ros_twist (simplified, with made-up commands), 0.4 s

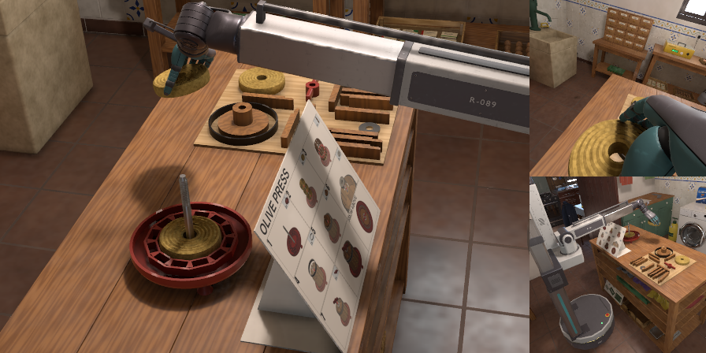R 900 -117 256, 40 2 -91, 6 -100 0, 93, tips 15 -16 119, 21 104 117, 4 113 120, -13 113 114, -29 102 98. Base. Camera 175 1342 1137, 28 -76 -58, -95 -31 -5

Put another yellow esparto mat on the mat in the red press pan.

twist: {linear: {x: -0.001, y: 0.001, z: 0.001}, angular: {x: 0.00, y: 0.00, z: 0.00}}
gripper: {position: 0.093}
thumb: {thumb_x: 0.000, thumb_y: 0.000, thumb_z: 0.000}
index: {index_x: 0.000, index_y: 0.000, index_z: 0.000}
middle: {middle_x: 0.000, middle_y: 0.000, middle_z: 0.000}
ring: {ring_x: 0.000, ring_y: -0.003, ring_z: 0.001}
little: {little_x: 0.000, little_y: -0.005, little_z: 0.003}
cmd_vel: {linear: {x: -0.031, y: 0.223}, angular: {z: -0.169}}
